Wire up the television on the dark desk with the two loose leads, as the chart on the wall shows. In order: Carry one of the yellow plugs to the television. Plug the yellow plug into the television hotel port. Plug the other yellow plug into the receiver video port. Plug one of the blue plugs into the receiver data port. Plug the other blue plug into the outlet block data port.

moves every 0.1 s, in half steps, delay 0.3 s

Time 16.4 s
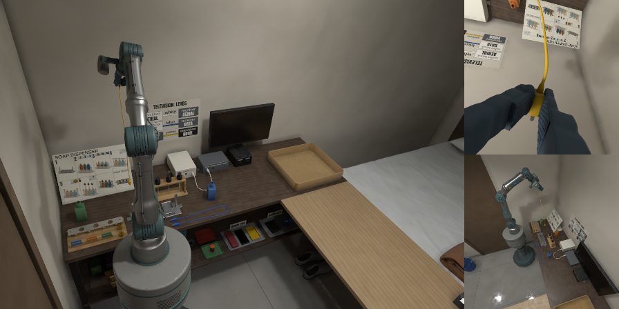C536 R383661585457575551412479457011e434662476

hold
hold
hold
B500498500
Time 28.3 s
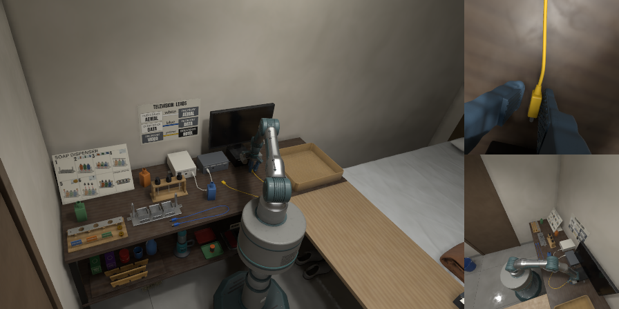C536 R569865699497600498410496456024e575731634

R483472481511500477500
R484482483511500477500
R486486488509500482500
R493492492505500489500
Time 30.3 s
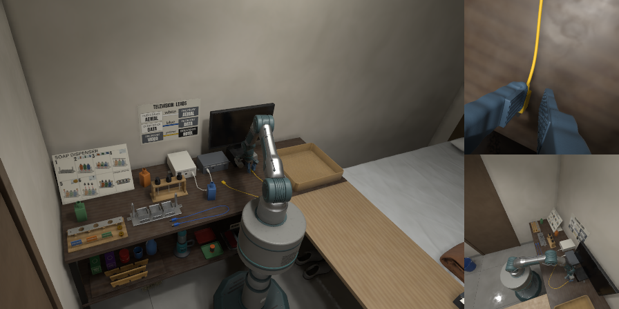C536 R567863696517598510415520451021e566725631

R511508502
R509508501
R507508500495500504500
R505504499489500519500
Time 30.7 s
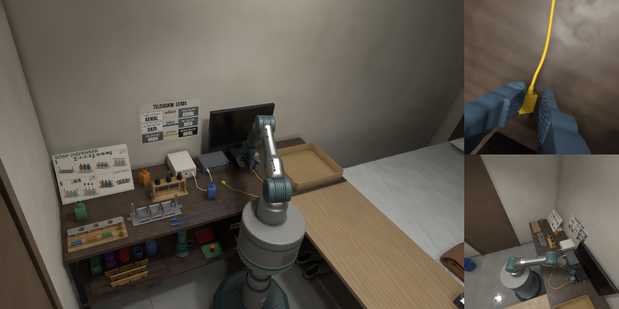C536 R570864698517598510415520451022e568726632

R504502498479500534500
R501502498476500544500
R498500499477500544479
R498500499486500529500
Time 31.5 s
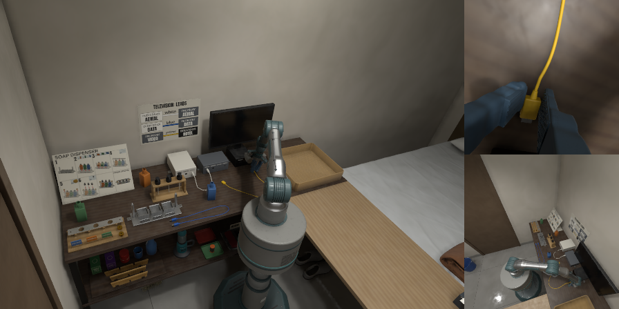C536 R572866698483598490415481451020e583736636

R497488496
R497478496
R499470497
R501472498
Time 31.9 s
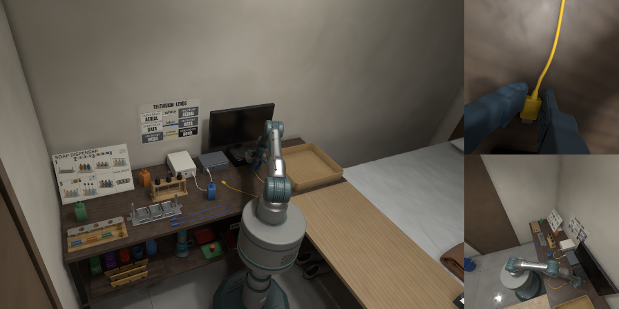C536 R572865698483598490415481451020e582735636

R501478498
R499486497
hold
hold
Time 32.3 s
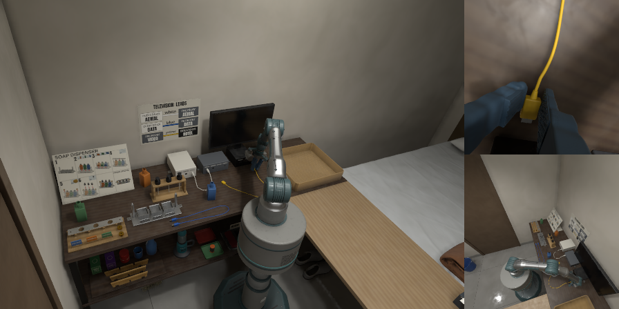C536 R572860698483598491415481451021e582731635

hold
R493494505500502500500
R485492515498504499500
R475488525498506499500
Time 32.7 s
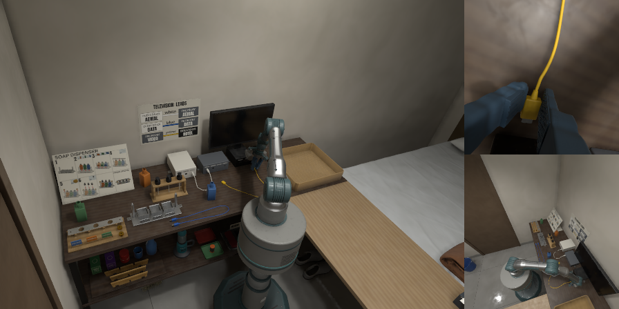C536 R572859698483598490415481451020e582731635

R470486532500508500500
R475486528500508500500
R482490518500506500500
R491494509
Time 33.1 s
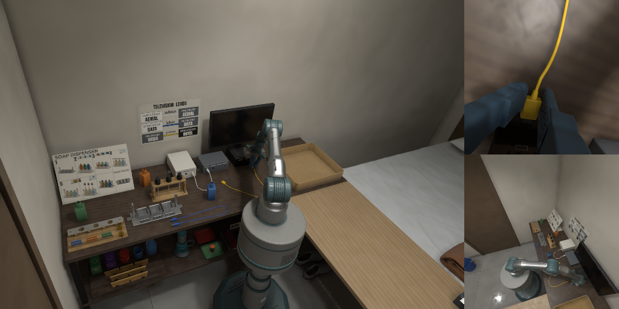C536 R567857704483598490413481455020e580734636

hold
hold
hold
R498496499
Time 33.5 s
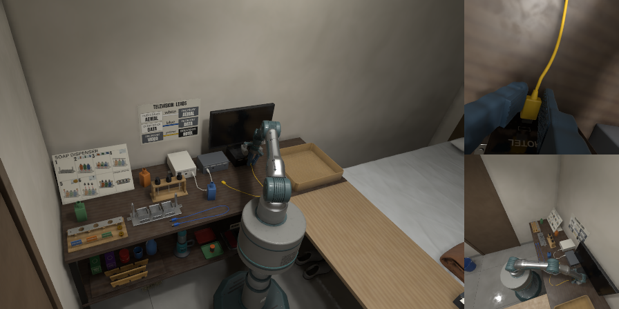C536 R565857707483598490412480457020e578737636

R497496503499502502500
R495496506498502504500
R495496507
R496498505
R496498505
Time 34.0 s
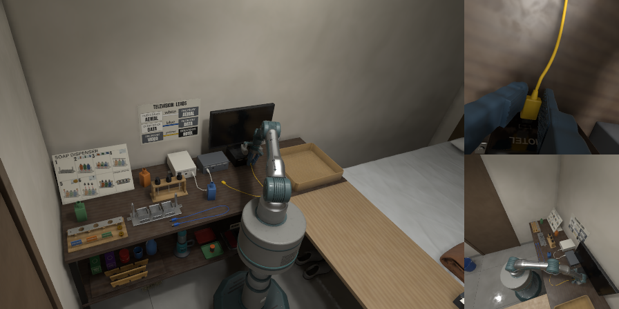C536 R564856708482598490412479458020e579738637

R496496505
R495498507
R495498507
R494498508
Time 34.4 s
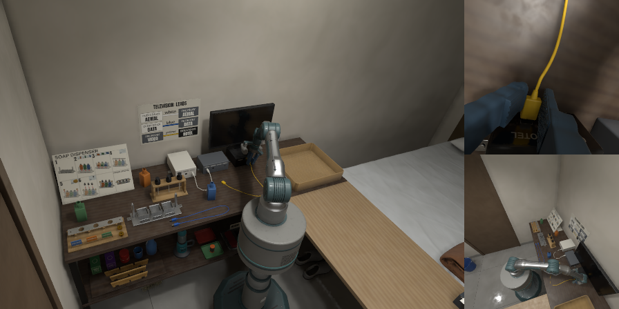C536 R563856709481598489412479458020e578740637

R493498510
R493498510
R493498512
R493498512
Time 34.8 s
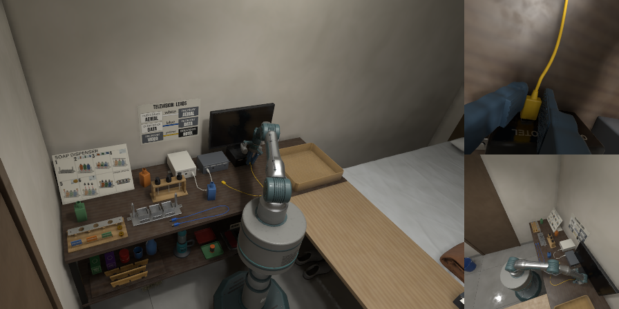C536 R563856710481598489412478458020e578742638

R494498508
hold
hold
R497498501
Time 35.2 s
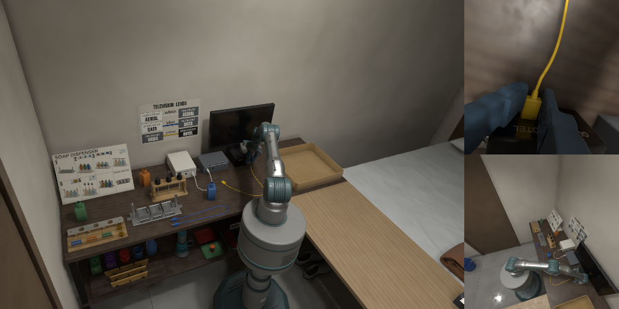C536 R562856711482598489412479458020e578743638

R501498494
hold
hold
R501496494
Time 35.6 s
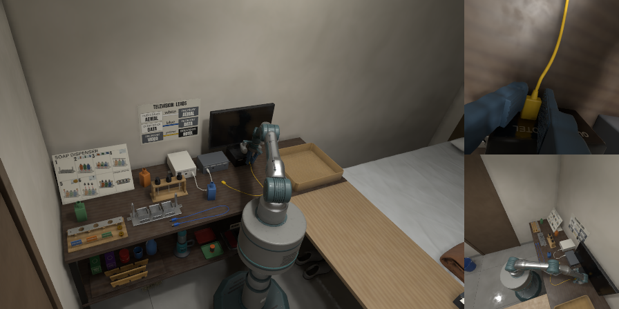C536 R562856711481598490412479458020e578742638

hold
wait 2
R500498496500500500510
R500498496500500500508
hold
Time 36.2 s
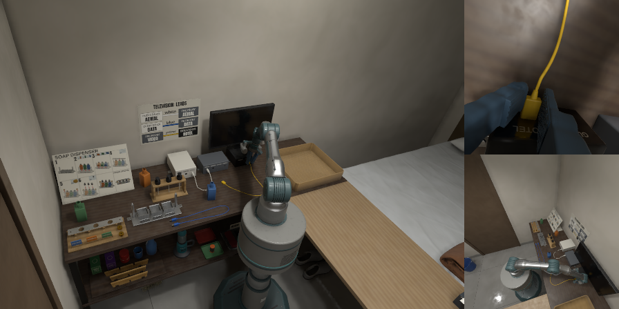C536 R562856711481598490412479458020e578741638

R501496498
hold
R499494497
R500492496
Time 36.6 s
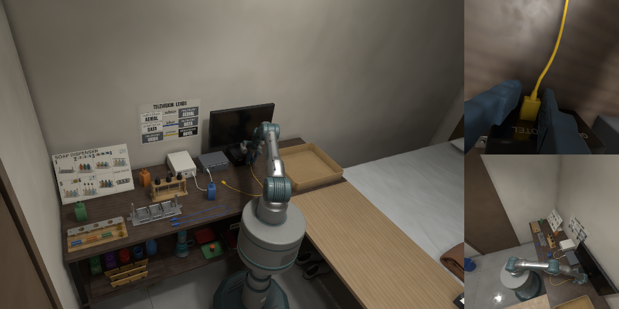C536 R562857711481598490412479458028e578741638

hold
hold
hold
R502484496
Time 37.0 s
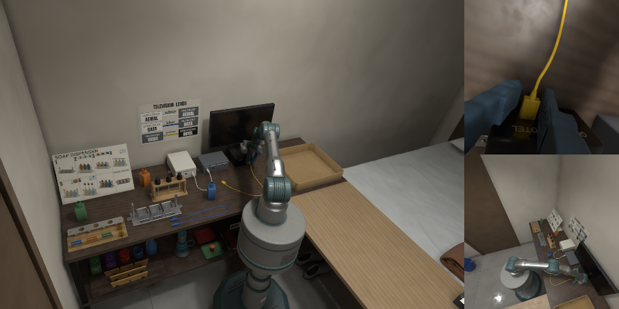C536 R563856710481598490412479458028e578740637

R507468494
R509450489
R504444480500500500512
R478456460501496498500
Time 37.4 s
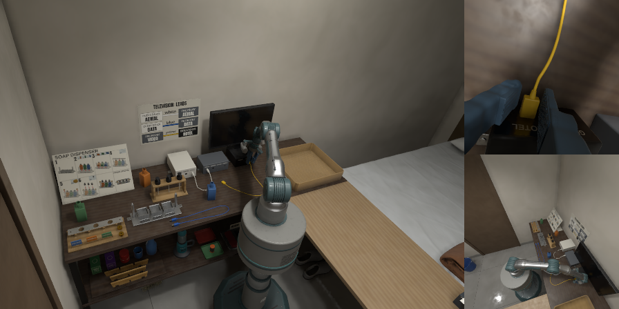C536 R563853710481598490412479458028e578738637

R452478435501490498500
R433496420502486496500
R425506415502486496500
R423508413502486496500
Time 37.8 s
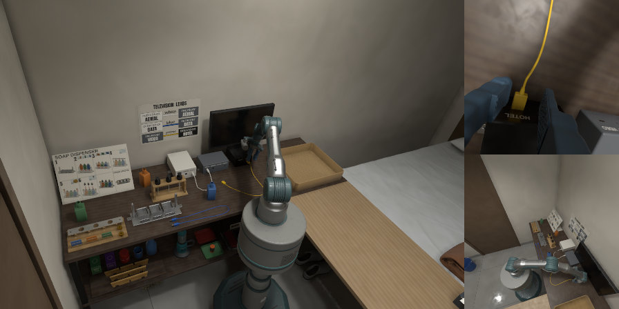C536 R559845702482598490413480455040e576724632

R423508412501486498500
R424508412501486498500
R425510413501486498500
R425510414501486498500
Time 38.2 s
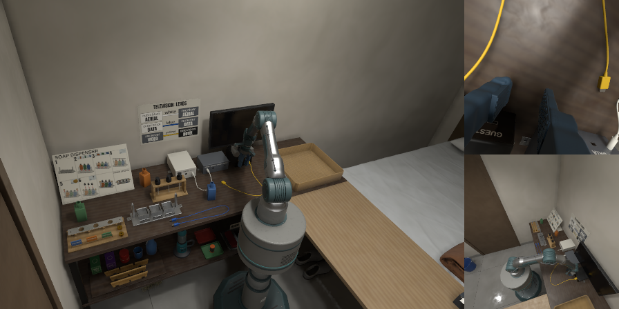C536 R542847683486599490418483445040e564714626

R428510418501486498500
R440516430501490498500
R456522450501492498500
R476528473
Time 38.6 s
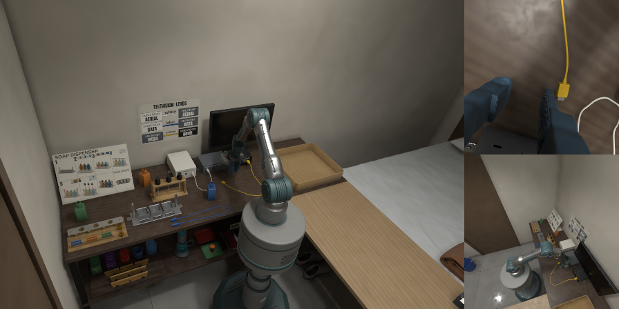C536 R526850665489599490424485437040e552709619

R493528489
R501516498
R501504498
hold
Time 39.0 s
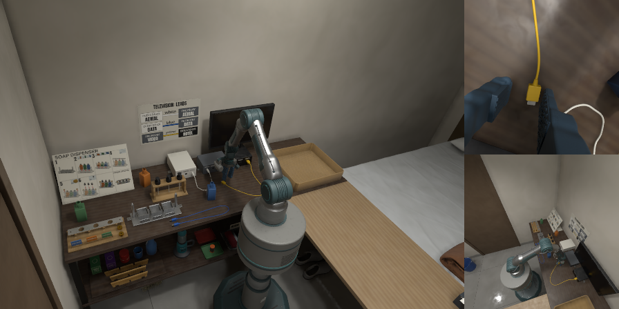C536 R520856658490599491426487434040e547711619

hold
R500510497500496500488
R498522496500492500500
R495530493500490500500
R495530493501490501500
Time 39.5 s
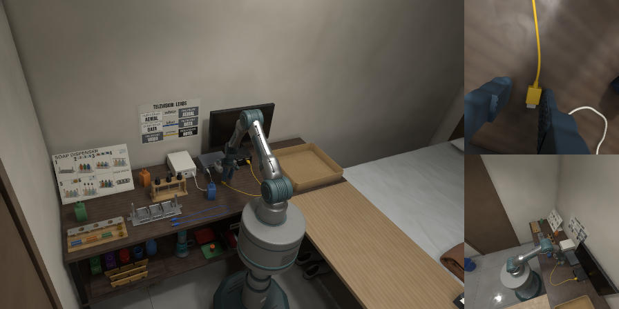C536 R520857658490599490427486434040e546713619

R497522494501494501500
R499514496
hold
R500500497499500501494
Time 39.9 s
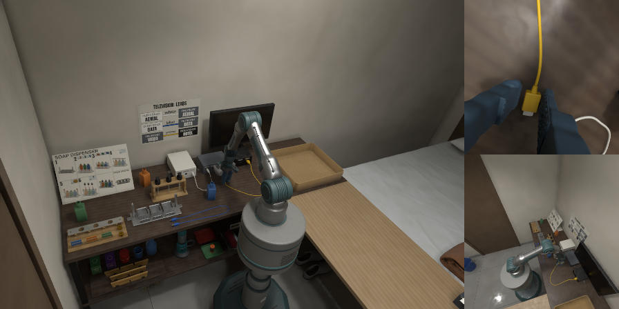C536 R519864657490599490432486428028e545718621

R503500500494500506500
R506502503492500509500
R504502501493500507500
R503502500
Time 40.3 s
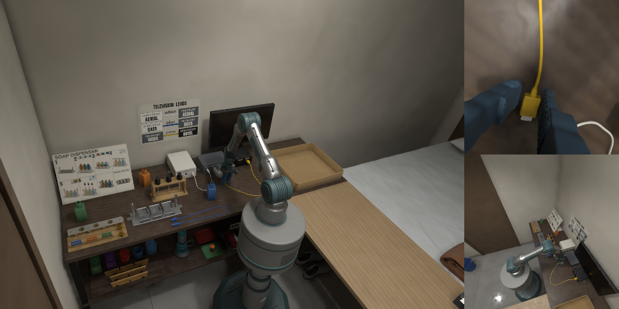C536 R519866657490599489432485428022e545719623

R501502499500500500490
R501502499500500500490
R501502499500500500490
hold
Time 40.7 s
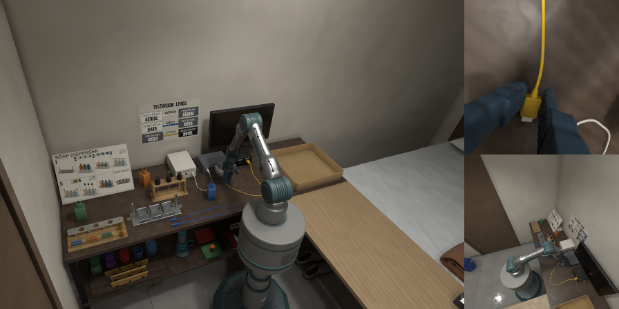C536 R519866658485598485433479429021e547720624

hold
R501496499
R501490499
R500480497
R500472497
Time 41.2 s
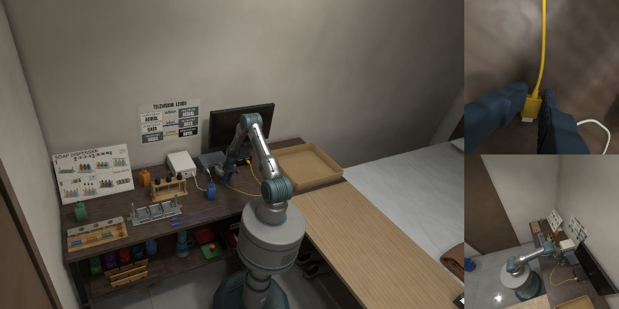C536 R519866658485598485433479429020e547720624

R500472497
R501478499
R501488499
hold
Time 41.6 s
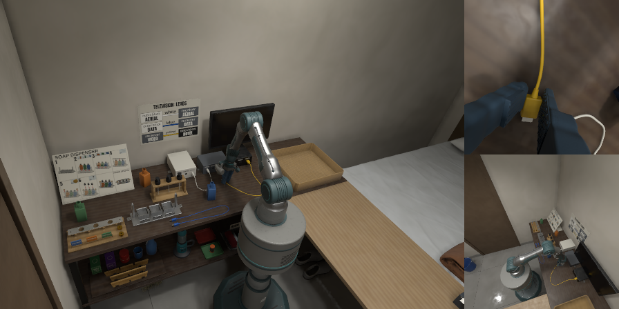C536 R519861658485598485433479429020e548716622

hold
hold
R500496508500504500500
R502494521500508500500
R504494540500516500500
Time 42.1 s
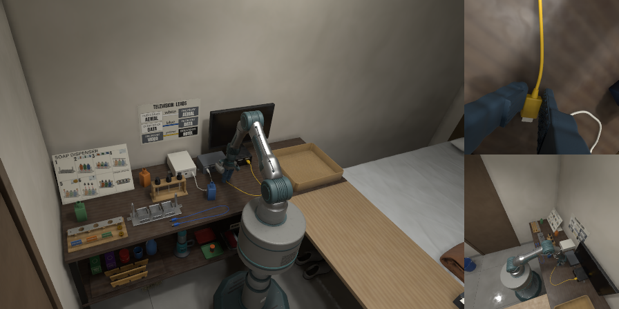C536 R520860658486598485433479429020e548716622

R507492558500522500500
R508490570499526502500
R508488577499528502500
R507490573500526500500
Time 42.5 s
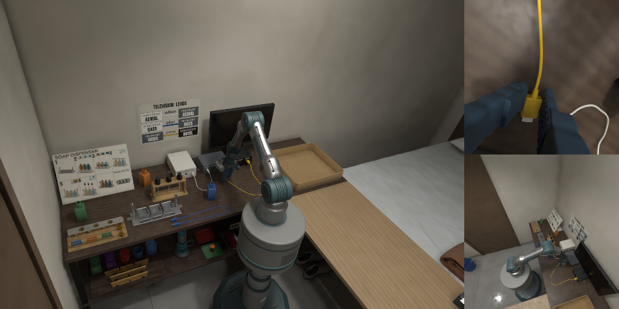C536 R520859665484598486427479435020e550718624

R507490565502524501500
R504492546502518501500
R504494529502512501500
hold
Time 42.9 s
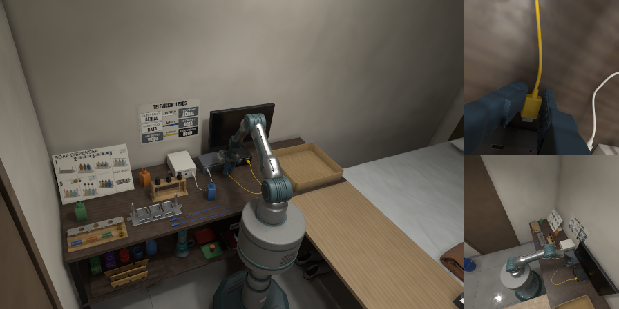C536 R522857681481597488415478452020e554724628

hold
R499496497
hold
hold
